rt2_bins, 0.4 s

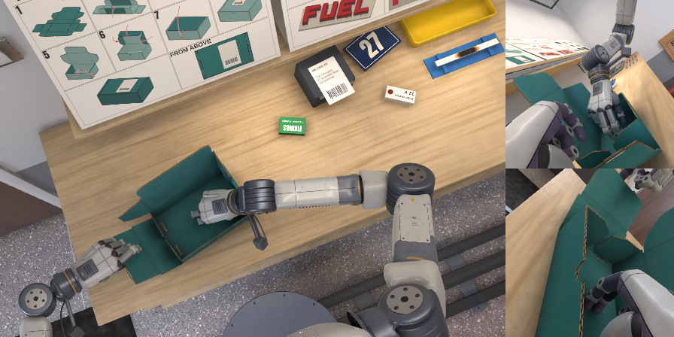R 456 -33 18, 17 -3 -98, 28 96 2, 46, tips 16 16 124, 23 75 125, 6 79 125, -10 40 66, -21 39 59. L 446 188 104, 6 -58 -81, -8 81 -59, 25, tips 18 -19 106, 16 -74 108, 6 -44 74, -10 -40 66, -21 -39 59. Base. Camera 220 -25 1332, 22 -11 -97, -48 -87 -1

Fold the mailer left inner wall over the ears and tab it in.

0 128 128 128 128 128 128 171 127 127 128 128 130 128 128 128 128 128 128 128 128 128 128 117 164 134 118 126 134 190 126 128 128 128 128 128 128 128 128 128 128 128 128 128 128 128 128 128
